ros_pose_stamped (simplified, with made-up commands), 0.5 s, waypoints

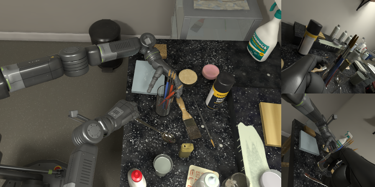R 532 199 122, 34 21 -92, 55 75 38, 18, tips 15 30 124, 24 64 126, 6 63 126, -10 40 66, -22 39 59. L 666 306 106, -20 -91 -37, -98 21 0, 96, tips 15 10 123, 21 -104 124, 4 -105 125, -12 -105 122, -28 -102 103. Camera 560 -191 893, 2 53 -85, 100 -2 1
right_pose: {position: {x: 0.5318, y: 0.1986, z: 0.1215}, orientation: {x: 0.318, y: 0.926, z: 0.159, w: 0.130}}
right_gripper: {position: 0.0181}
right_thumb: {thumb_x: 0.0149, thumb_y: 0.0301, thumb_z: 0.1244}
right_index: {index_x: 0.0240, index_y: 0.0635, index_z: 0.1257}
right_middle: {middle_x: 0.0062, middle_y: 0.0629, middle_z: 0.1255}
right_ring: {ring_x: -0.0099, ring_y: 0.0404, ring_z: 0.0658}
right_little: {little_x: -0.0216, little_y: 0.0393, little_z: 0.0593}
left_pose: {position: {x: 0.6663, y: 0.3058, z: 0.1060}, orientation: {x: 0.521, y: -0.645, z: 0.351, w: 0.435}}
left_gripper: {position: 0.0960}
left_thumb: {thumb_x: 0.0151, thumb_y: 0.0104, thumb_z: 0.1235}
left_index: {index_x: 0.0213, index_y: -0.1042, index_z: 0.1244}
left_middle: {middle_x: 0.0044, middle_y: -0.1050, middle_z: 0.1251}
left_ring: {ring_x: -0.0122, ring_y: -0.1047, ring_z: 0.1219}
left_little: {little_x: -0.0279, little_y: -0.1025, little_z: 0.1033}

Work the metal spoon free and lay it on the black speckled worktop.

right_pose: {position: {x: 0.5312, y: 0.1996, z: 0.1216}, orientation: {x: 0.318, y: 0.926, z: 0.159, w: 0.130}}
right_gripper: {position: 0.0186}
right_thumb: {thumb_x: 0.0150, thumb_y: 0.0294, thumb_z: 0.1244}
right_index: {index_x: 0.0239, index_y: 0.0640, index_z: 0.1258}
right_middle: {middle_x: 0.0062, middle_y: 0.0630, middle_z: 0.1255}
right_ring: {ring_x: -0.0099, ring_y: 0.0403, ring_z: 0.0660}
right_little: {little_x: -0.0214, little_y: 0.0391, little_z: 0.0593}
left_pose: {position: {x: 0.6120, y: 0.3667, z: 0.1486}, orientation: {x: 0.520, y: -0.645, z: 0.351, w: 0.436}}
left_thumb: {thumb_x: 0.0149, thumb_y: 0.0123, thumb_z: 0.1227}
left_index: {index_x: 0.0213, index_y: -0.1056, index_z: 0.1237}
left_middle: {middle_x: 0.0045, middle_y: -0.1064, middle_z: 0.1248}
left_ring: {ring_x: -0.0121, ring_y: -0.1065, ring_z: 0.1218}
left_little: {little_x: -0.0280, little_y: -0.1047, little_z: 0.1024}
